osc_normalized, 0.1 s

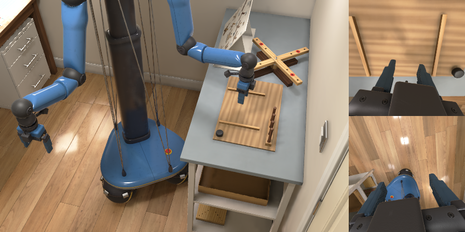R 377 -513 978, 0 0 -100, -62 -79 0, 94. L 373 437 909, 0 1 -100, 67 -74 -1, 48. Base. Camera 1509 -334 2229, -64 23 -73, 36 93 -1

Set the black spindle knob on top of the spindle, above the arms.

[0.000, 0.000, 0.000, 0.000, 0.000, 0.000, -1.00, 0.073, -0.128, -0.005, 0.000, -0.002, 0.071, -0.03, 0.000, 0.000, 0.000]
